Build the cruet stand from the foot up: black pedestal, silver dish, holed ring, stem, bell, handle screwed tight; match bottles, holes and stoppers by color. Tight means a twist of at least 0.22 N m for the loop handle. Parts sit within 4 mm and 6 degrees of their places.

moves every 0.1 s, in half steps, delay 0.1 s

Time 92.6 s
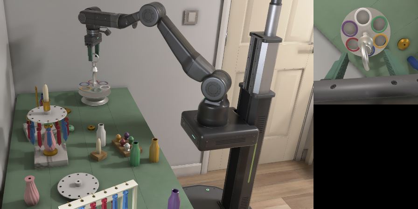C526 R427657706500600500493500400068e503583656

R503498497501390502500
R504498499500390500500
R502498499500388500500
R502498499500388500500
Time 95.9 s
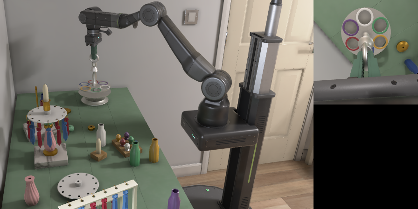C526 R427657706500600500460500408007e504583656

R499500498500612500500
R499500498500612500500
R499500498500614500500
R499500498500614500500
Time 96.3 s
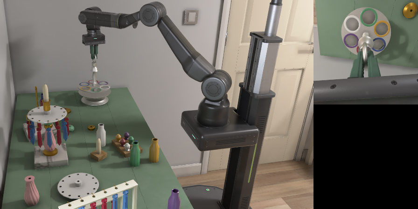C526 R427657706500600500405500468007e503583656

R499500498500612500500
R501500498501612502500
R502500499501614502500
R502500499500614500500
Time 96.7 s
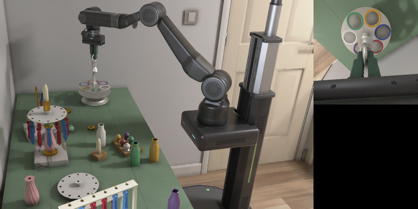C526 R427657706500600500412500548007e504583656

R502500499500612500500
R501500498500612500500
R501500498500612500500
R501500498500604500500
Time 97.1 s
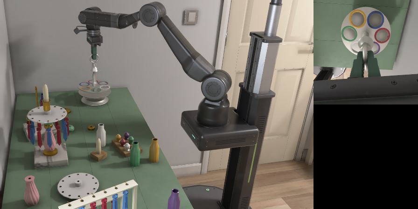C526 R427657706500600500477500597007e503583656

R501500498500564500500
R501500498500524500500
hold
hold
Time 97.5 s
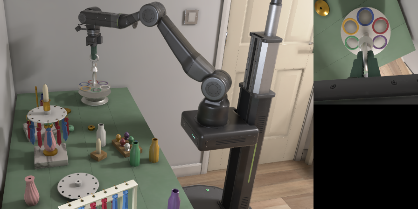C526 R427657706500600500517500599007e503583656

R501498498500498500540
R501498498500498500540
R501498498500498500540
R501498498500498500540
R501498498500500500540
R504498499500500500540
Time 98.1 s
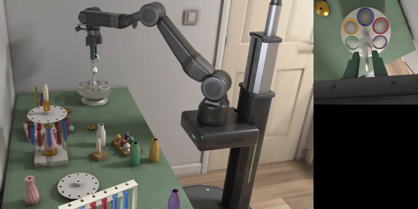C526 R427657706500600500517500599045e503583656

R504498499501498502523
hold
R502498499500500500500
R502498499
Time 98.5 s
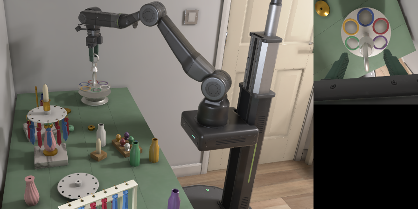C526 R427657706500600500516500599068e503583656

R504498499500492500500
R504496499500454500500
R502498499500414500500
R502498499500394500500
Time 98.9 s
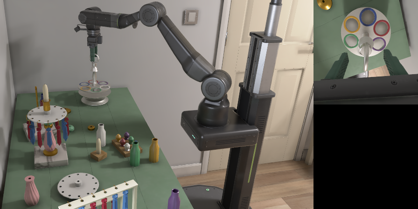C526 R427657706500600500483500599068e503583656

R503498497500390500500
R503498497501388502500
R502498499501388502500
R502498499500390500500
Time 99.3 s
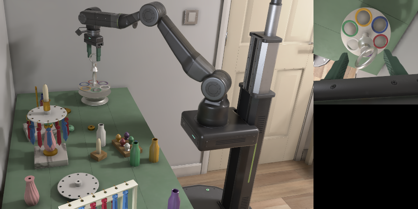C526 R427657706500600500416500554068e504583656

R502498499500390500500
R503498497500390500500
R504496499500390500500
R504498499500390500500
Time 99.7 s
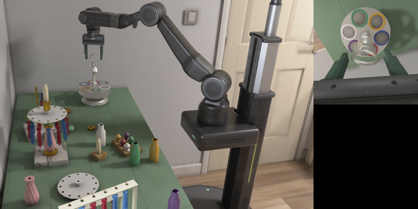C526 R427657706500600500403500475068e504583656

R502498499500388500500
R501498498500388500500
R501498498500390500500
R504498499500390500500
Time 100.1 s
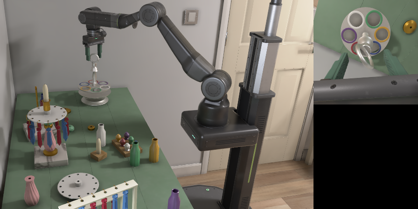C526 R427657706500600500453500412068e503583656

R504498499500390500500
R504498499501390502500
R502498499501390502500
R502496499500390500500
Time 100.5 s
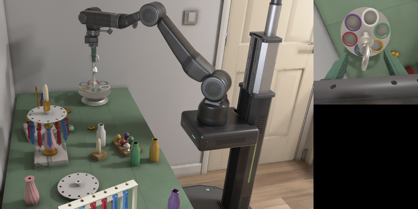C526 R427657706500600500533500406068e504583656

R502498499502388499500
R503498497500388500500
R503498497500390500500
R502498499500390500500
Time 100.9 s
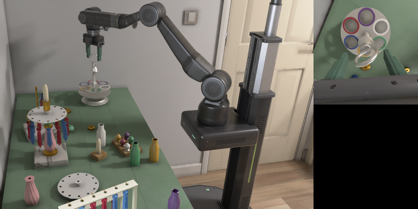C526 R427657706500600500592500460068e503583656

R502498499500390500460
R504498499501390502460
R504498499501388502460
R503496497500388500500
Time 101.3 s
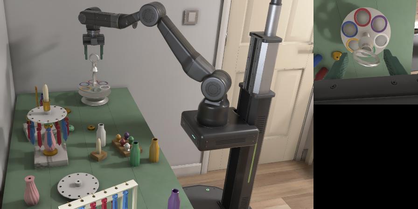C526 R427657706500600500591500541050e504583656

R501498498500398500460
R501498498500436500471
R502498499500476500500
R501498498
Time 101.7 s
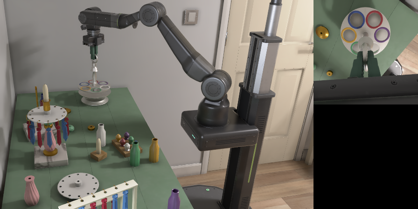C526 R427657706500600500561500580007e503583656

hold
hold
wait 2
R501498498500546500500
R501498498500592500500
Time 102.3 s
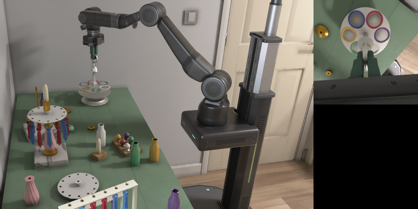C526 R427657706500600500564500577007e503583656

R501498498500610500500
R501498498500612500500
R501498498501614502500
R501498498500614500500
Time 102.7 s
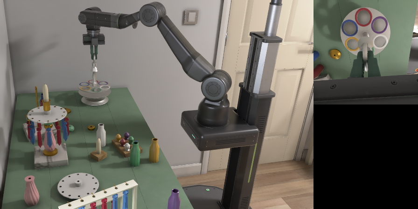C526 R427657706500600500600500508007e504583656

R501498498500612500500
R501498498500612500500
R501498498500612500500
R499498498500614500500
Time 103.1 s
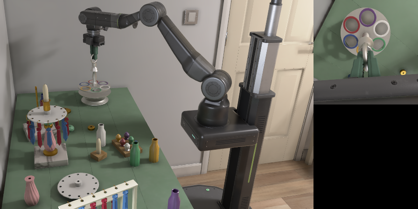C526 R427657706500600500573500432007e504583656

R499498498500614500500
R499498498500612500500
R499498498500612500500
R499498498500614500500
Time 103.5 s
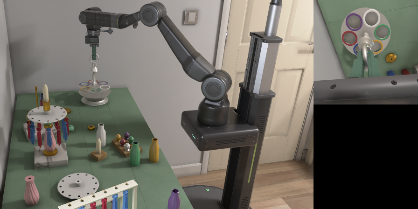C526 R427657706500600500500500400007e504583656

R499498498500614500500
R499498498500612500500
R499498498500612500500
R499498498500612500500
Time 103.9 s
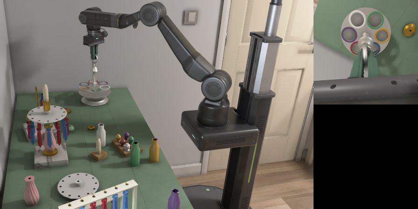C526 R427657706500600500426500432007e504583656

R500498500500612500500
R500498500500614500500
R500498500500614500500
R502498499500612500500
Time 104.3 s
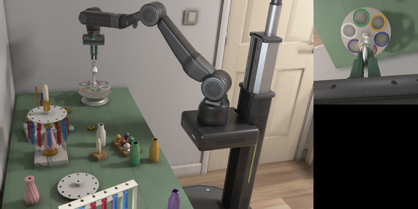C526 R427657706500600500400500509007e503583656

R502498499500612500500
R502498499500614500500
R502498499500612500500
R502498499500610500500
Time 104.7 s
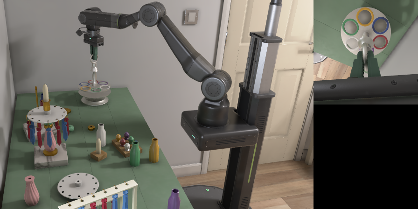C526 R427658706500600500440500580007e503583656

R502498499500610500500
R501498498500604500500
R501498498500566500500
R501498498500524500500
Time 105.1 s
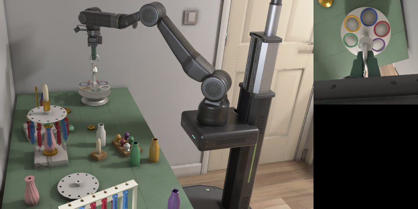C526 R427658706500600500512500599007e503583656

hold
hold
R502498499500500500540
R502498499500500500540
R501498498500498500540
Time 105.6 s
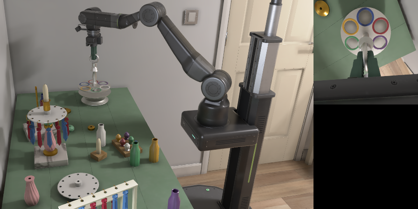C526 R427658706500600500516500599007e503583656

R503498497500498500540
R504498499500500500531
hold
R502498499500492500500
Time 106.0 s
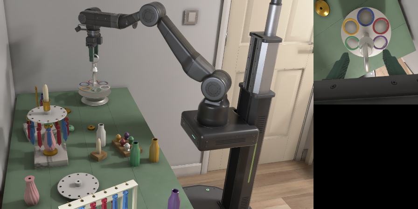C526 R427658706500600500516500599068e503583656

R501498498500458500500
R503498497500420500500
R504498499501402502500
R504496499501400502500
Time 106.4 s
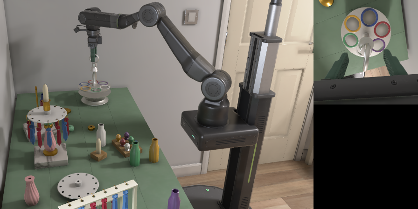C526 R427658706500600500476500597068e503583656

R502496499500398500500
R502498499500398500500
R502500499500398500500
R504498499500400500500
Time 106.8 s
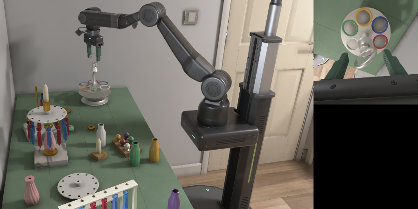C526 R427658706500600500416500554068e503583656

R503498497500400500500
R503498497500398500460
R502498499500398500460
R502498499500400500460
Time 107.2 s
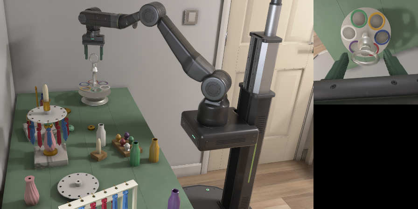C526 R427658706500600500402500481068e503583656

R502498499500400500500
R503496497500406500460
R503496497500440500460
R504498499500478500500
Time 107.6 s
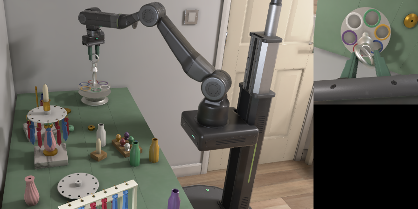C526 R427658706500600500436500423028e503583656

hold
R502498499
hold
hold
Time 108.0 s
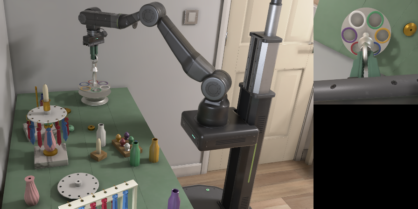C526 R427658706501600500440500420007e503583656

hold
hold
R501498498501542502500
R501498498501584502500
R501498498500600500500
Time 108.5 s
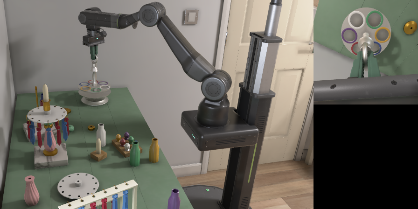C526 R427658706500600500424500435007e503583656

R501498498500600500500
R501498498500602500500
R501498498500602500500
R501498498500602500500
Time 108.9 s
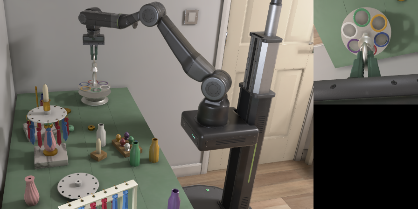C526 R427658706500600500400500504007e503583656

R501498498500600500500
R501498498500600500500
R501498498500602500500
R501498498502602499500
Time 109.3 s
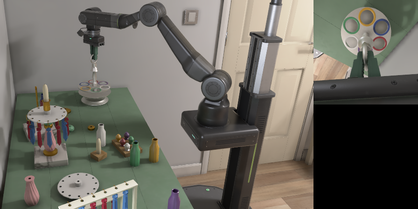C526 R427658706500600499430500571007e503583656

R499498498502602499500
R499498498500602500500
R499498498500594500500
R499498498500558500500
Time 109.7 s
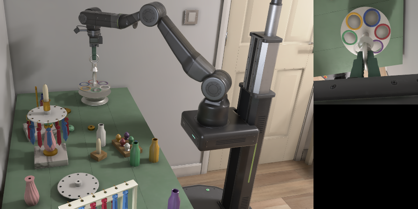C526 R427658706500600500498500600007e503583656

R499498498500522500500
hold
hold
R499498498500498500540
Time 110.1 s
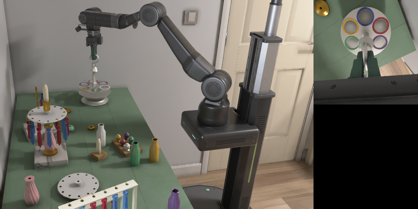C526 R427658706500600500516500599007e503583656

R499498498500498500540
R499498498500500500540
R499498498500500500540
R504498499500498500540
R504498499500498500525
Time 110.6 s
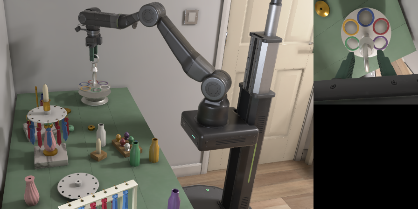C526 R427658706500600500516500599047e503583656

hold
hold
R504498499500492500500
R504496499500454500500
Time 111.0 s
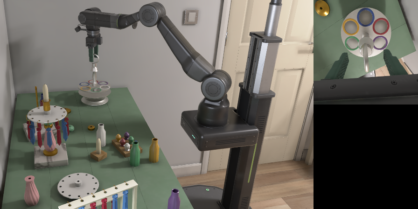C526 R427658706500600500513500599068e503583656

R504496499501414502500
R502498499501394502500
R504498499500390500500
R502498499500390500500
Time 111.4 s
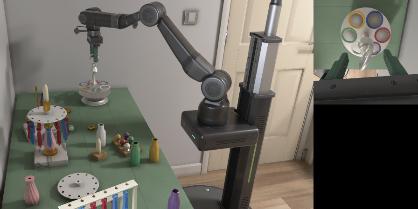C526 R427658706500600500445500583068e503583656

R501498498500390500500
R503498497500388500500
R503498497500388500500
R502498499500390500500
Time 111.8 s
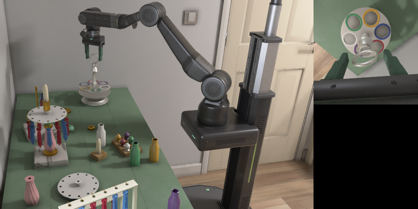C526 R427658706500600500401500515068e503583656

R502498499500390500500
R504498499500390500500
R504496499501390502500
R502498499500388500500
